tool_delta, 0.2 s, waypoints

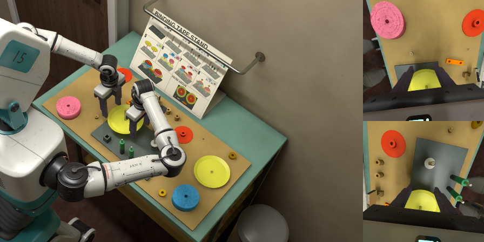R -6 1499 1004, -2 100 1, -60 0 -80, 73. L -126 1499 1094, 3 100 -1, 60 0 80, 68. Base. Camera 1574, 9 82 57, 99 -11 0

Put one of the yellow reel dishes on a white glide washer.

R499500500500499500511 L498499500500499500517 B500500500
